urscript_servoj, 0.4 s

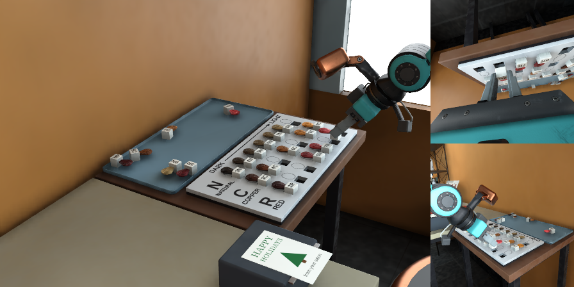R joints 20 -31 143 0 28 0, 437 -140 52, 60 -22 -77, 35 94 0, 21. Base. Camera 466 975 589, 20 -86 -46, -98 -21 -3
servoj([0.3569, -0.5354, 2.5035, 0.0014, 0.4827, -0.0062])
rq_move(207)
set_base([0.000, 0.000, 0.0000])

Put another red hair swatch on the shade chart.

servoj([0.3589, -0.5003, 2.4853, 0.0051, 0.4638, -0.0112])
rq_move(229)
set_base([-0.011, 0.003, -0.0006])
